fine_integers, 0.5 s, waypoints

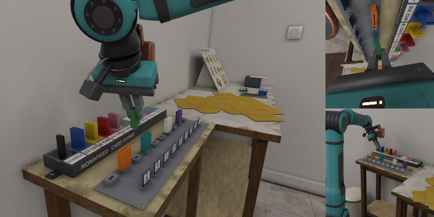R 649 124 120, 11 -49 -87, 97 24 -1, 11. Camera 415 482 258, 41 -87 -29, -90 -44 4
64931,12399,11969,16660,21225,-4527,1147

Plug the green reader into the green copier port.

72644,4718,13421,8646,24914,-2276,47
